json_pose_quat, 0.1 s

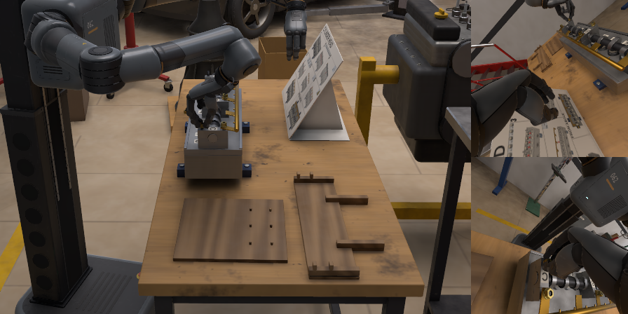R 468 -153 187, -4 9 -100, -99 13 5, 4, tips 16 37 123, 24 57 123, 6 58 123, -14 43 56. L 620 341 235, 1 0 -100, -27 96 0, 20, tips 17 -29 123, 25 -65 125, 6 -65 124, -13 -40 67. Base. Camera 927 -1641 865, -21 87 -45, 97 24 0
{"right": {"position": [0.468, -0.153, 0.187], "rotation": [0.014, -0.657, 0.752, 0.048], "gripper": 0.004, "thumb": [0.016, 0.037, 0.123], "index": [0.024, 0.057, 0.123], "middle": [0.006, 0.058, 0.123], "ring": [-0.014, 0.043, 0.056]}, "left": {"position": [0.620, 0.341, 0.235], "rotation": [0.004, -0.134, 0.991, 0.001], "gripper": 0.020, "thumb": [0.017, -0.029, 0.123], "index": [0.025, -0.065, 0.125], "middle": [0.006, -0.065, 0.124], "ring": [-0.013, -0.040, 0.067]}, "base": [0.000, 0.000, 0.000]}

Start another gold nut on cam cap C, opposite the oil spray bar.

{"right": {"position": [0.466, -0.154, 0.184], "rotation": [0.019, -0.585, 0.810, 0.047], "gripper": 0.000, "thumb": [0.018, 0.053, 0.117], "index": [0.023, 0.050, 0.121], "middle": [0.006, 0.050, 0.120], "ring": [-0.013, 0.043, 0.056]}, "left": {"position": [0.620, 0.340, 0.234], "index": [0.025, -0.065, 0.124], "middle": [0.006, -0.064, 0.124], "ring": [-0.013, -0.040, 0.066]}}
